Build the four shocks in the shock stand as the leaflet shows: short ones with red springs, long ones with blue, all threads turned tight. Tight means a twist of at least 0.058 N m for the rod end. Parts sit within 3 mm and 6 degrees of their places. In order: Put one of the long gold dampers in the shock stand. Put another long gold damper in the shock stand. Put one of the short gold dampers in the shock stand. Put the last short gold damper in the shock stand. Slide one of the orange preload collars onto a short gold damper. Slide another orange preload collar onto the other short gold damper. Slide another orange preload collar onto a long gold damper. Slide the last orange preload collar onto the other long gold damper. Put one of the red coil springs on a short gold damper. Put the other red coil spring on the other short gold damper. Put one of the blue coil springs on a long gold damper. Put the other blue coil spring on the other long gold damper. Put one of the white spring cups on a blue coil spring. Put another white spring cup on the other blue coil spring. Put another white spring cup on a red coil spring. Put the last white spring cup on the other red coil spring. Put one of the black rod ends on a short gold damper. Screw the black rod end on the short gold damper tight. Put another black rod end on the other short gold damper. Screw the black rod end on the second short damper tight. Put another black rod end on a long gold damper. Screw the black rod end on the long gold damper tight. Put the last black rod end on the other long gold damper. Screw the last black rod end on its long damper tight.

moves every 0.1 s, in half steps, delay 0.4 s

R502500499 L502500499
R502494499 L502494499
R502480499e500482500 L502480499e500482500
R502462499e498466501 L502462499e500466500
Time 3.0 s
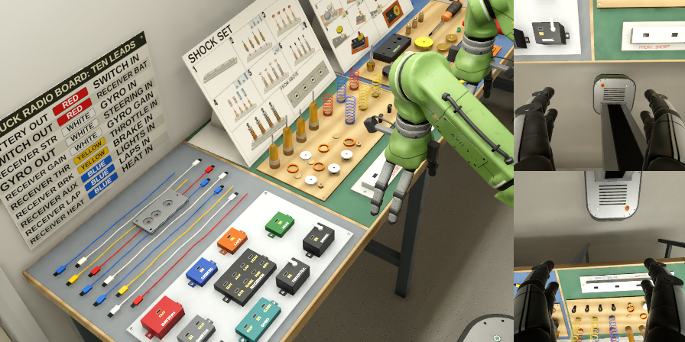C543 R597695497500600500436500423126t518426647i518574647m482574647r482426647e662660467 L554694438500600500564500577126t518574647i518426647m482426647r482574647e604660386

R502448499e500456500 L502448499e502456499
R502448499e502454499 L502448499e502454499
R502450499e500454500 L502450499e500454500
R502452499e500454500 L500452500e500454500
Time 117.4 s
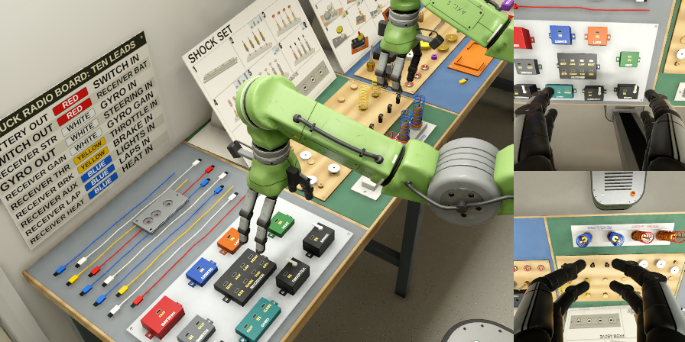C543 R560688516501600500439501421037t519473646i518526647m482524646r482475646e622649479 L494689421500600500561500579126t518574647i518426647m482426647r482574647e564647394

R503500498
Rt500500501m500501500r500499501
Rt500493503i500507502m500507502r500492503
Rt500479504i500522504m500522504r500477504
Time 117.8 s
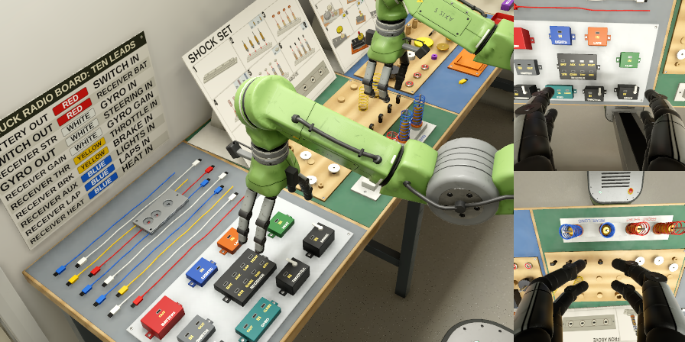C543 R558693516500600500439500421036t519474646i518526647m482526647r482475646e622652479 L494689421500600500561500579126t518574647i518426647m482426647r482574647e564647394

Rt500464502i500534502m500536502r500464502
Rt500461498i500540498m500536499r500464499
Rt500475497i500529496m500528496r500472496
Rt500486496
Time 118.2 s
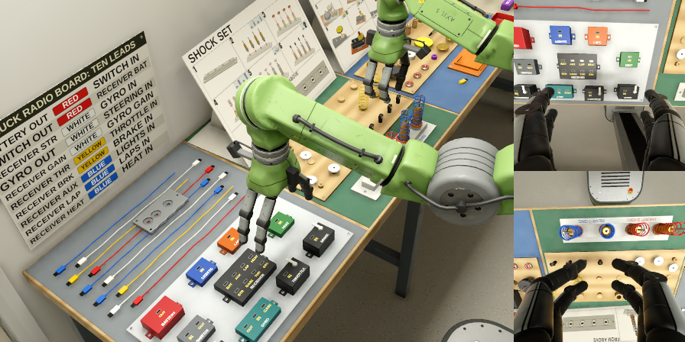C543 R558693516500600500439500421043t519470648i518530648m482530648r482470648e622652479 L494689421500600500561500579126t518574647i518426647m482426647r482574647e564647394

Rt500494498
Rm500503499
hold
R499502498t500507501i500497500m500498500r500502500
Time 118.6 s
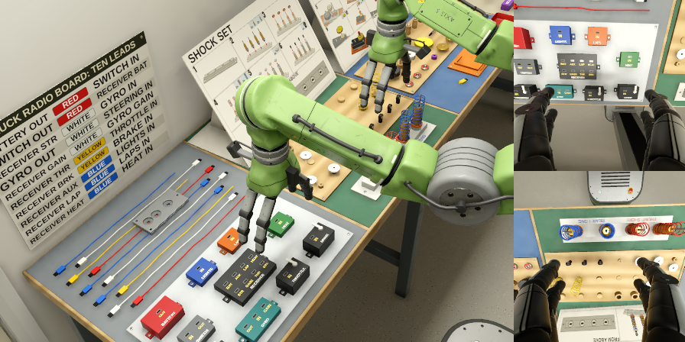C543 R558693516500600500439500421126t519429648i518571648m482569648r482430648e622652479 L494689421500600500561500579126t518574647i518426647m482426647r482574647e564647394

R482518485500492500500t500513500i500492500m500492500r500508500
R460538473500484500500t500512500i500489500m500488500r500511500
R437560459500476500500t500509499i500490499m500489499r500510499
R423572451501472502500t500506499i500490499m500490499r500510499
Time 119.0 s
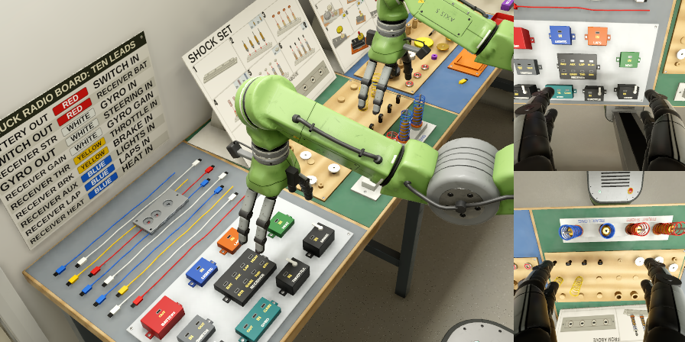C543 R558693516500600500439500421126t519425646i518574647m482574647r482426647e622652479 L494689421500600500561500579126t518574647i518426647m482426647r482574647e564647394

R417576445501470502500t500506500i500490500m500489500r500511500
R420574446501472502500t500505500i500489500m500488500r500512500
R431564453499476503500t500506500i500488500m500488500r500512500
R448550464500480504500t500507500i500489498m500488495r500512497
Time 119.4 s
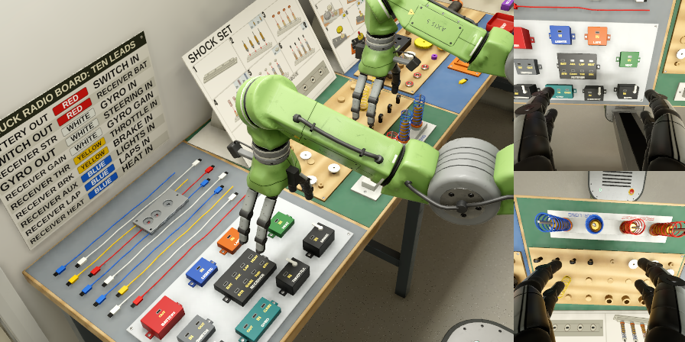C543 R548702510501600499450500414105t519440647i518561647m482560647r482439647e615655478 L494689421500600500561500579126t518574647i518426647m482426647r482574647e564647394

R471526480500488504500t500508500i500489492m500488490r500512491
R492508491t500508500i500488487m500487485r500513486
Rt500508496i500488486m500489488r500511487
Rt500509492i500489491m500490493r500510492
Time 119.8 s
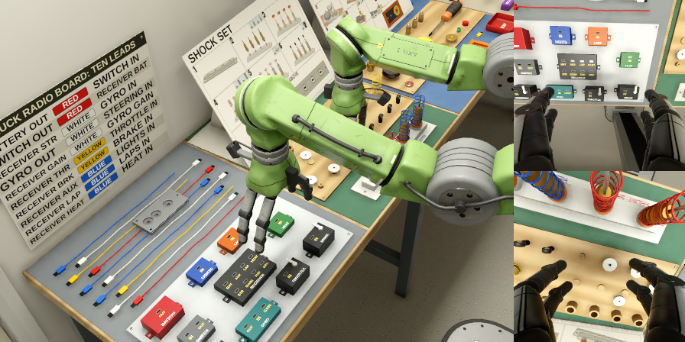C543 R532717499502600500466500406085t519447646i518548647m482547646r482453647e605656476 L494689421500600500561500579126t518574647i518426647m482426647r482574647e564647394

Rt500509489i500491496m500497498r500505497
Rt500512488i500498499m500495500r500503499
R501500502t500510492i500497500m500497500r500503500
R500498504t500508496r500503500
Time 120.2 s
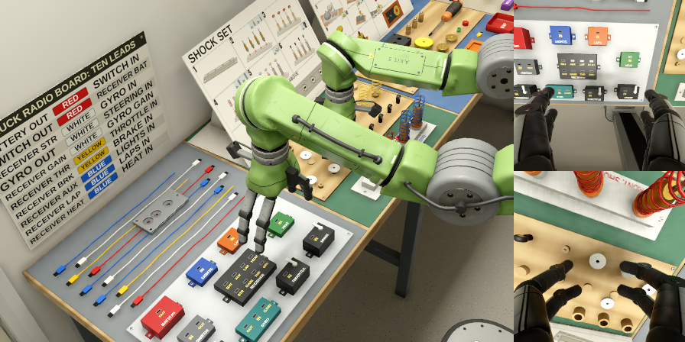C543 R530719497500600500470500405058t519458644i518532633m482530631r482469632e604656476 L494689421500600500561500579126t518574647i518426647m482426647r482574647e564647394

Rt500502501i500498500r500501500
Rt500498502i500492497m500493497r500507497
Rt500503499i500499500m500499500r500501500
hold
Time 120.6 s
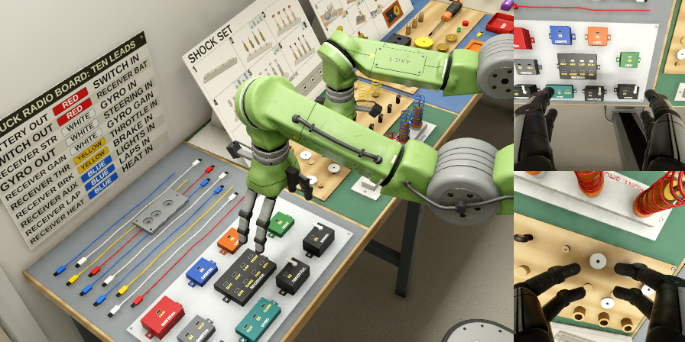C543 R530719498500600500470500405039t519471632i518526631m482525631r482474631e604656476 L494689421500600500561500579126t518574647i518426647m482426647r482574647e564647394

R503512498i500503501m500503501
R505534497
R505540497
hold
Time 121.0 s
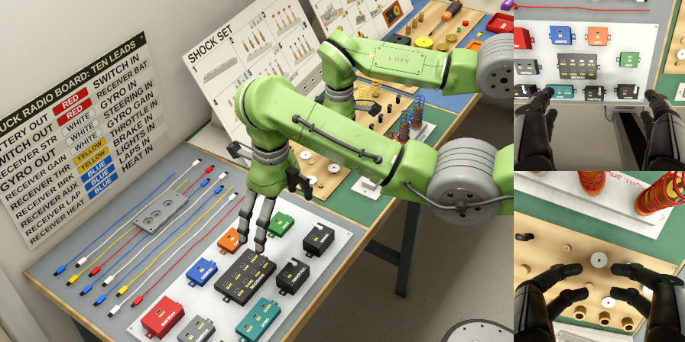C543 R530719498500600500470500405033t519473632i518522630m482522630r482477630e604656476 L494689421500600500561500579126t518574647i518426647m482426647r482574647e564647394

hold
R503498501
hold
Rt500505500i500494500m500495500r500505500
